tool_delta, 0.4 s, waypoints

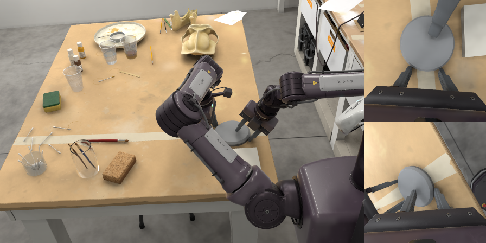R 134 915 1025, -42 87 25, 75 49 -44, 43. L 29 927 1062, 22 98 -4, -19 0 -98, 64. Camera 941, -5 64 77, 100 9 0

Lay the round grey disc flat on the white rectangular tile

R501482486501500500499 L510499484500501500499
